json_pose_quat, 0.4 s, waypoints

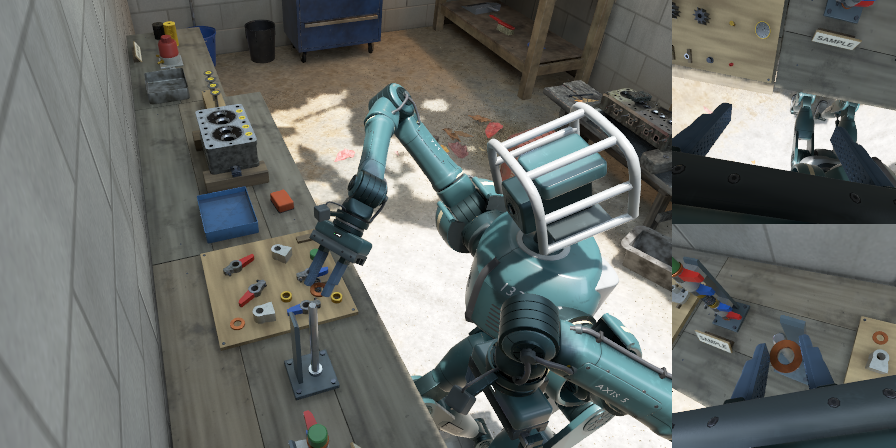R 466 -72 1062, 59 39 -71, 54 -84 -1, 34. L 329 332 1156, 0 0 -100, 0 -100 0, 110. Base. Camera 642 637 1844, -22 -73 -65, -96 29 0
{"right": {"position": [0.466, -0.072, 1.062], "rotation": [0.111, -0.887, -0.261, -0.365], "gripper": 0.034}, "left": {"position": [0.329, 0.332, 1.156], "rotation": [0.000, 1.000, 0.001, 0.000], "gripper": 0.110}, "base": [0.000, 0.000, 0.000]}

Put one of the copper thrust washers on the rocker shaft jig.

{"right": {"position": [0.486, -0.051, 1.054], "gripper": 0.023}, "left": {"position": [0.329, 0.332, 1.155]}}
